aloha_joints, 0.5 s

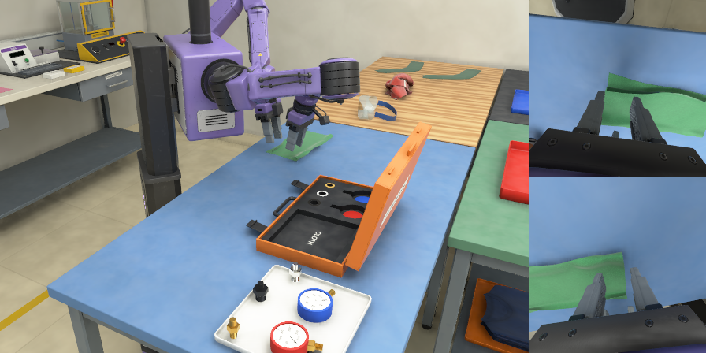R joints 109 48 63 134 -59 -74 -27, 318 -93 53, -14 18 -97, -80 -60 0, 40. L joints 139 4 54 137 -74 -37 75, 277 -12 53, 13 -18 -97, 80 60 0, 40. Torso joints 707. Base. Camera -243 -1402 643, 30 84 -45, 94 -33 0
[2.429, 0.074, 0.940, 2.386, -1.294, -0.638, 1.313, 0.43, 1.902, 0.830, 1.098, 2.330, -1.021, -1.295, -0.473, 0.43, 0.707, 0.000, 0.000, 0.000]

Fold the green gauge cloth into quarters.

[2.350, -0.017, 0.859, 2.347, -1.511, -0.570, 1.438, 0.43, 1.820, 0.813, 1.044, 2.298, -1.156, -1.223, -0.485, 0.43, 0.707, 0.000, 0.000, 0.000]
